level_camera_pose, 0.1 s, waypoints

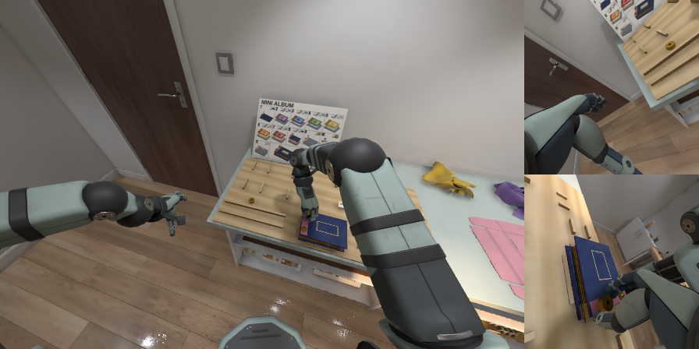R 165 547 352, 0 100 -1, 28 -1 -96, 34, tips 13 16 104, 20 62 105, 5 63 105, -8 34 55. L -270 498 306, -1 100 -1, 7 -1 -100, 81, tips 13 25 94, 18 -104 95, 4 -105 96, -11 -105 93. Base. Camera 615, 0 71 71, 100 0 0
R541637338500600499528499404034t500500500i500500500m500500500r500500500 L433625327499600499507499400081t500500500i500500500m500500500r500500500 B500500500

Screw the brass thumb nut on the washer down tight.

R541637338500600499526499404028t500503501i500495500m500496501r500500499 Lt500501500i500501500r500501501
